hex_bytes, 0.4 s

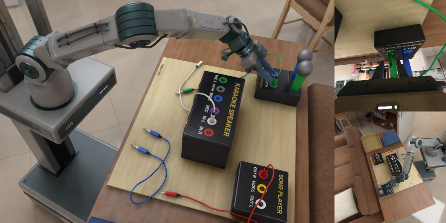R 359 737 768, 72 64 -27, 35 -1 94, 34. Base. Camera 845, 0 77 63, 100 0 0

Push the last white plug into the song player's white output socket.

7036544158539DEB56B1C800800800
